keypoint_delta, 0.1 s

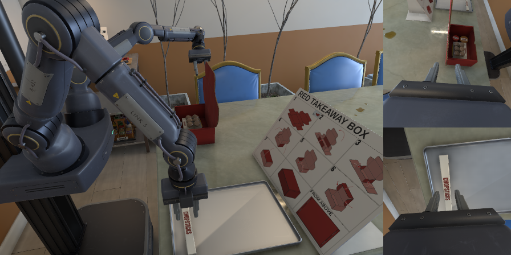R -39 519 397, 0 100 0, 99 0 15, 38. L 33 359 1108, 8 69 -72, -99 -1 -12, 40. Base. Camera 571, -3 52 85, 100 5 0

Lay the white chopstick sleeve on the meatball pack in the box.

R499531500501500500501499500 L500500500 B500500500
